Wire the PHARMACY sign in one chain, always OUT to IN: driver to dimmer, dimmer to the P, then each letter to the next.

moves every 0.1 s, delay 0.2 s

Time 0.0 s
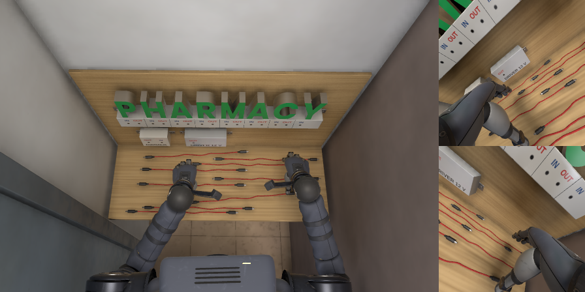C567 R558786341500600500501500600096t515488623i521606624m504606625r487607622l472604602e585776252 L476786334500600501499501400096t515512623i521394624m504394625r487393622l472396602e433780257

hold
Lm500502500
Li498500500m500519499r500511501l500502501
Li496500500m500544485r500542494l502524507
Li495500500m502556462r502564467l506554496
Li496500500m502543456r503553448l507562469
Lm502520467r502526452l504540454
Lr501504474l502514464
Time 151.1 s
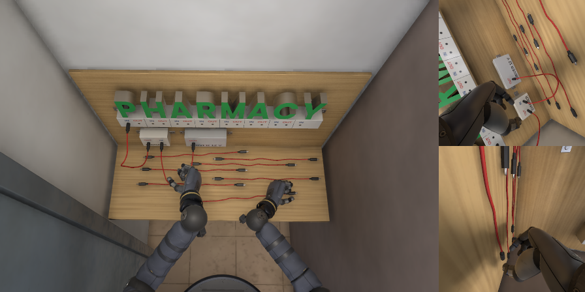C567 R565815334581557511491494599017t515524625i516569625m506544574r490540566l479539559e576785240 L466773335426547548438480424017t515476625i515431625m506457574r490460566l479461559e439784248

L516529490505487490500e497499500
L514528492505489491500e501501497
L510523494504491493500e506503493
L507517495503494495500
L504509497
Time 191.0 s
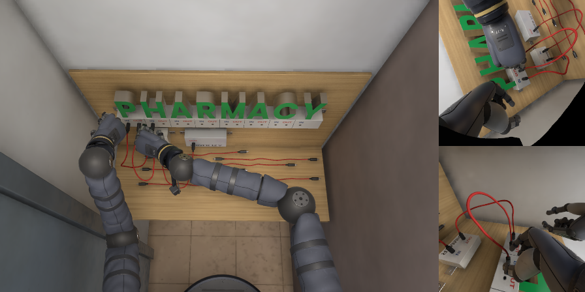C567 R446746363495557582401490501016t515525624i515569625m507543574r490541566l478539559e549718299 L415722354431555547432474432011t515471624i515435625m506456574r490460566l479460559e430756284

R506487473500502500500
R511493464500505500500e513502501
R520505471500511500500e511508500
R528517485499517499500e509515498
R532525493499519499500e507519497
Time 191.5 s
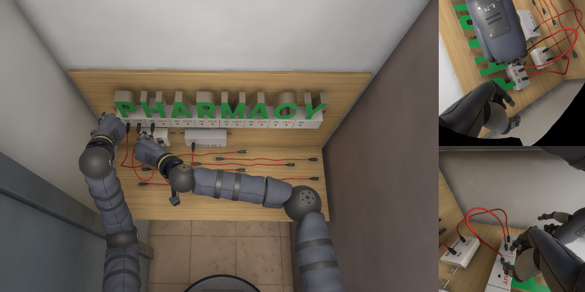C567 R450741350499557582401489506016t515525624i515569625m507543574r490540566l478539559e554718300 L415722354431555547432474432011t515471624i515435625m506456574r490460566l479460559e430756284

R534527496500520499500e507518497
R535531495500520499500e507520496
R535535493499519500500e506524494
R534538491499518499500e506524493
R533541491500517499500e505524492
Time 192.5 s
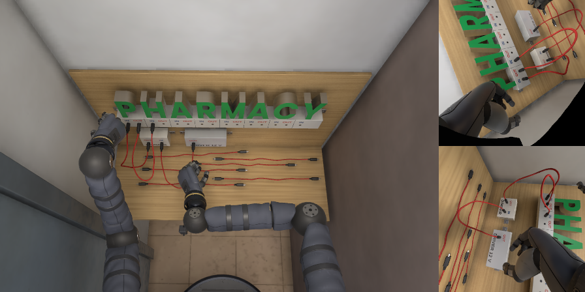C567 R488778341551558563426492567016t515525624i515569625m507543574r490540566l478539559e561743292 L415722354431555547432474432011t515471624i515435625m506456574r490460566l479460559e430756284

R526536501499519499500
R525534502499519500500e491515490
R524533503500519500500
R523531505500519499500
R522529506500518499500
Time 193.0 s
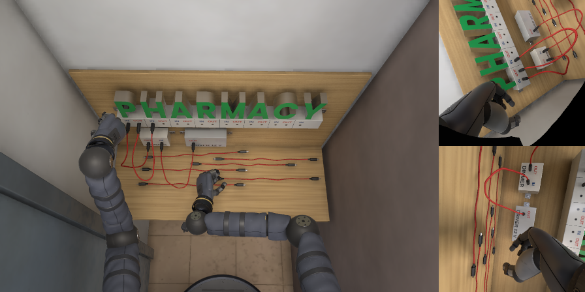C567 R503799340570558541454493589016t515525624i515569625m507543574r490540566l478539559e557753286 L415722354431555547432474432011t515471624i515435625m506456574r490460566l479460559e430756284

R520526506500516500500e487517486
R518523505500514500500
R514517503499511500500
R509510502500507500500
R504506501500504500500
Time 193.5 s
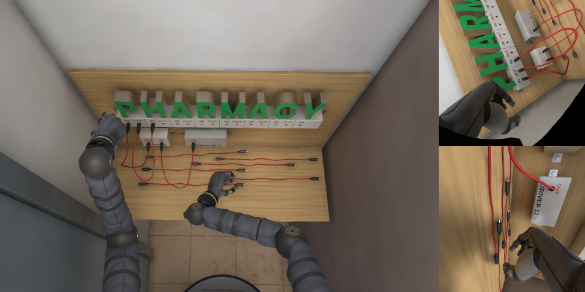C567 R515813342580557517483494598016t515525624i515569625m507543574r490540566l478539559e550760280 L415722354431555547432474432011t515471624i515435625m506456574r490460566l479460559e430756284

hold
hold
hold
R501505500t500504500i500496500
R501511500
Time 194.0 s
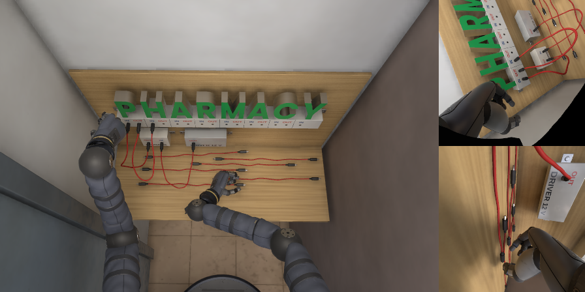C567 R516815343581557513488494599016t515525624i515569625m507543574r490540566l478539559e549760280 L415722354431555547432474432011t515471624i515435625m506456574r490460566l479460559e430756284

R501511499i500496500
R500508500t500503500i500495500
Rt500503500
Rt501503500i500495500
R501501500t502504500i500495500
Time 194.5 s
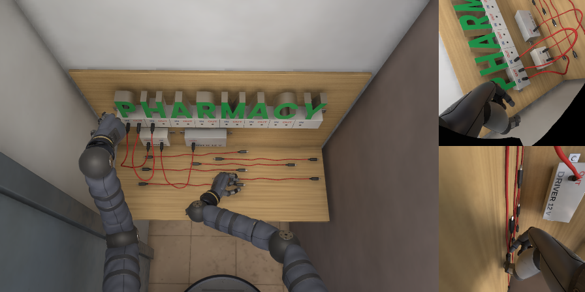C567 R516819343581557513488494599009t513529624i515563625m507543574r490540566l478539559e547761278 L415722354431555547432474432011t515471624i515435625m506456574r490460566l479460559e430756284

Rt502504500i500495500
Rt502504500i501495500
Rt502505500i501494500
Rt502505500i501493499
Rt502501500i501495499
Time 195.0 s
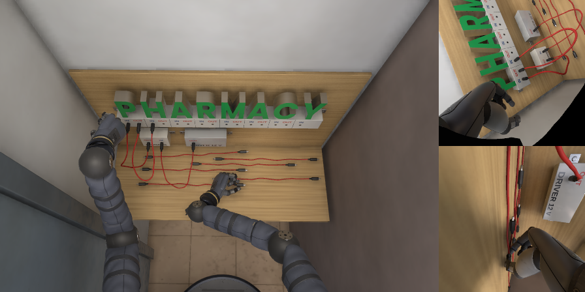C567 R516819343581557513488494599004t513533624i516559626m507543574r490540566l478539559e547761278 L415722354431555547432474432011t515471624i515435625m506456574r490460566l479460559e430756284

Rt502505498i501492497
Rt502510496i502487495m500500497r500500497l501500498
Rt503514495i503485494
Rt503513496m500500497l501500497e500505495
Rm500500497r500500497e499510491
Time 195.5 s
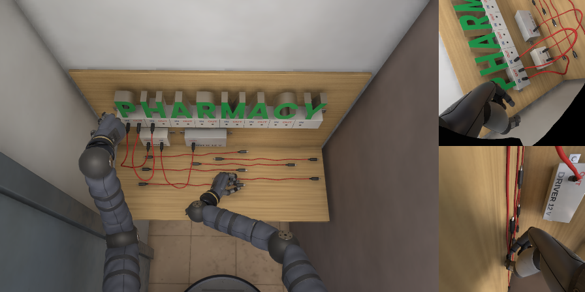C567 R516819343581557513488494599001t514534624i516557626m507543572r490540564l479539558e547761278 L415722354431555547432474432011t515471624i515435625m506456574r490460566l479460559e430756284

Rm500500497l500500498e499511489
Rm500500497r500500497l500500498e499509490
hold
Rm500500497r500500497l500501498
hold
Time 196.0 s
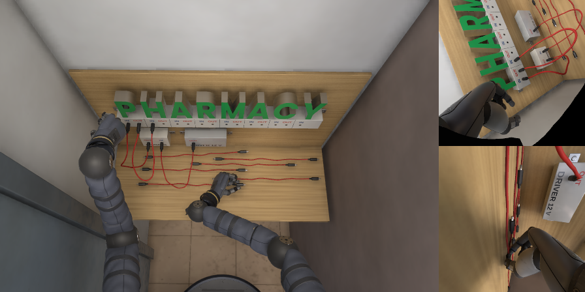C567 R516819343581557513488493599000t514534624i516556626m507543568r491540560l479540555e546765274 L415722354431555547432474432011t515471624i515435625m506456574r490460566l479460559e430756284

Rt502512496m500500497r499501497l500501498
hold
R502500499t502516495i503483493m500501498l500501498 L503501499500499500500t500504500i500496500
R506495498498499500500t502517494i503481492r500501499 L511506495501497500500e499506495
R514492498498498501500t502518494r500502499e524499506 L521512490502495499500e499512490
R527492499498496503500t503514496i501485494m500501499 L531517485502493499500e504517487
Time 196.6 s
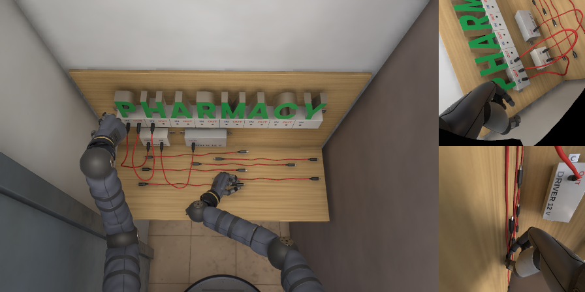C567 R517818342581557513488495599000t514535624i518556626m507544564r490541557l478541552e549766275 L417723353431555546433474430014t515474624i515433625m506456574r490460566l479460559e430757283

R536494499497494504500t502509498i500490497 L538519482503491499500e504517486
R536495499497494504500t503509498 L538518482503492500500e506515487
R530496499498494503500t502508498i500491497 L531515485502493500500e503510491
R521498499499496502500 L521512489501495499500e499504495
R513499499499498501500t502509497 L512508493501497499500e499502497
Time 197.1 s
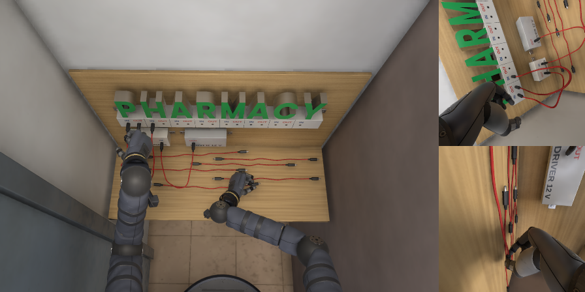C567 R533815342575563519478498597002t514534624i516556626m507545563r490543556l478542551e573765275 L435732345425554539443478421016t515475624i515432625m506456574r490460566l479460559e432765276

L505504497
R501500500
R500500500
hold
hold
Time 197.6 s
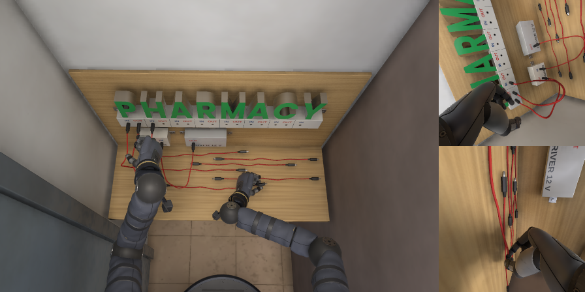C567 R537815342575564520476498597002t514533624i516556626m507545563r490543556l478542551e577765274 L438735343425554538445480419016t515475624i515432625m506456574r490460566l479460559e432766275

Re500502497
Re497511488
Re493519479
Re491522476
R500500500e489521475
Rt501510497i501492497e486519475
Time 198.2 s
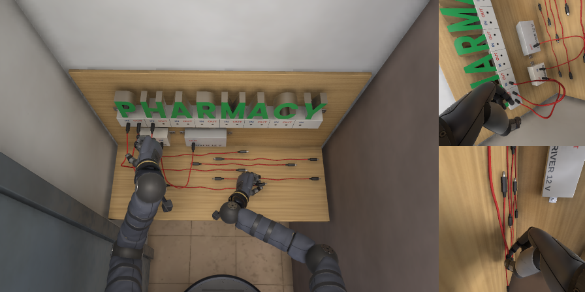C567 R537815342574564519476498597002t514533624i516556626m507545563r490543556l478542551e574772267 L438735343425554538445480419016t515475624i515432625m506456574r490460566l479460559e432766275

Re484517475
Rt501511497i502491497e482516474
Rt501510497e479515474
Ri501492497e478513475
Rt501509498e484508482
